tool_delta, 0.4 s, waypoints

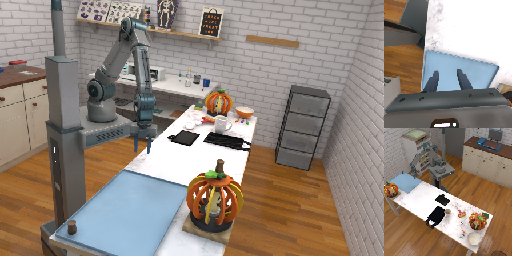R -158 584 1111, -2 100 0, 100 2 1, 45. Base. Camera 738, 4 38 92, 99 -11 0

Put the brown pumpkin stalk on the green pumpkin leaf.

R500500500 B406502471
